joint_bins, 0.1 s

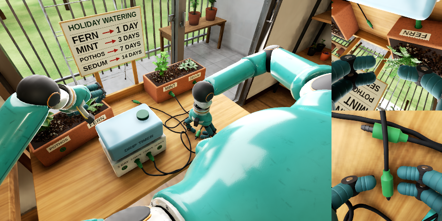R joints 77 58 -74 129 70 -87 -118, 346 -150 2, 1 -5 -100, -90 -44 1, 25, tips 0 -22 130, 12 21 130, -12 21 131. L joints 57 68 -18 125 71 -75 -25, 518 184 225, 56 -40 -72, 6 89 -45, 26, tips 0 22 130, 12 -21 130, -12 -21 130. Torso joints 445. Base. Camera 6 221 616, 61 -38 -70, -55 -83 -2

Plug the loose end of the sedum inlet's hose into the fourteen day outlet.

128 128 128 127 128 128 128 34 128 128 128 128 128 128 128 128 128 128 128 128 128 128 128 128 53 128 128 128 128 128 128 128 128 128 128 128 128 128
